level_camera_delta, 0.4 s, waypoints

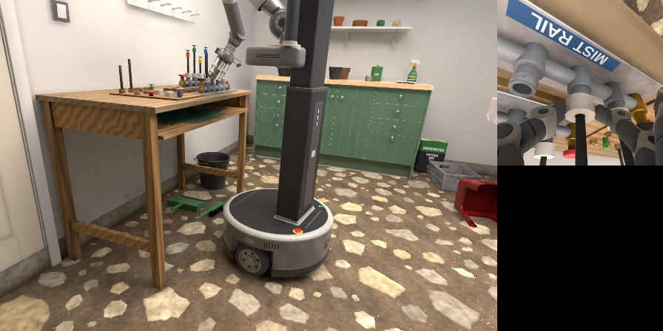R -199 71 1775, -49 86 -14, 19 -5 -98, 31, tips 0 -29 175, 30 102 174, 0 26 177, -30 102 174. Base. Camera 999, 1 32 95, 100 -5 0

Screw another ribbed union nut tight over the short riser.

R501499499501525499485t500518494i500506496m500472490r500505497 B500500500
